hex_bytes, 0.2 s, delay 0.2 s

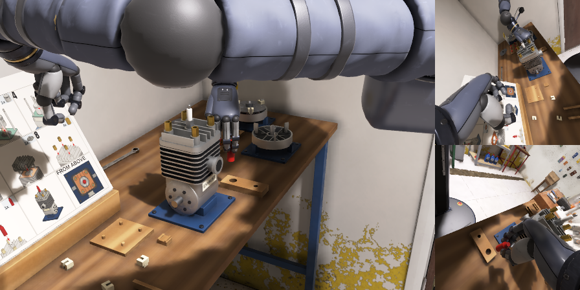R 24 467 1006, -1 100 1, -3 1 -100, 10, tips 14 33 125, 24 59 126, 6 57 125, -10 42 56, -22 41 51. L -249 287 718, 0 100 0, -23 0 -97, 12, tips 17 -28 106, 17 -67 108, 7 -43 74, -10 -40 66, -22 -39 59. Base. Camera 1380, -1 42 91, 100 1 0

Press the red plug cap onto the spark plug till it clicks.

7AB8655AB808806903FFF800800800800800800800800800800800800800800800800800800800800800DE0800800800800800800800800800800800800800800800800800800
